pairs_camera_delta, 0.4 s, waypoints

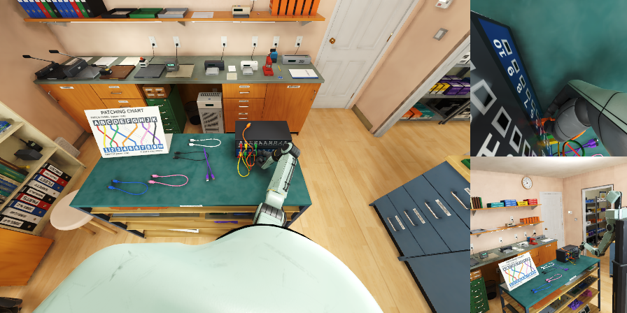R 130 -13 975, -66 -39 65, -1 86 51, 0, tips 15 49 146, 22 71 152, 8 54 76, -13 52 68. Base. Head 30 52. Camera 1677, 0 -62 -79

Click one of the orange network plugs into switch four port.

position x=+1 y=-5 z=+4 rotation rx=-0.7 ry=-4.6 rz=-3.7 thumb thumb_x=+9 thumb_y=+27 thumb_z=-12 index index_x=+7 index_y=-40 index_z=-19 middle middle_x=+0 middle_y=+0 middle_z=+1 ring ring_x=+0 ring_y=+0 ring_z=-1 | base forward=+0 left=+0 turn_left=+0.0 | head pan=-0.1 tilt=+0.0
